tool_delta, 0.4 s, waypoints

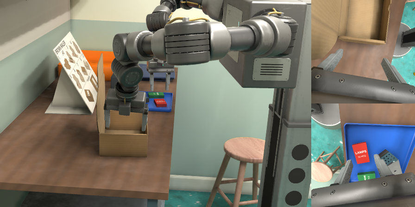R 38 571 1926, 0 100 -1, -98 0 -20, 56. L -73 518 1335, -2 92 38, 100 5 -6, 100. Base. Camera 653, 1 32 95, 100 -4 0

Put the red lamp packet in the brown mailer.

R497498501500500502500 L497501499499506488500 B500500500
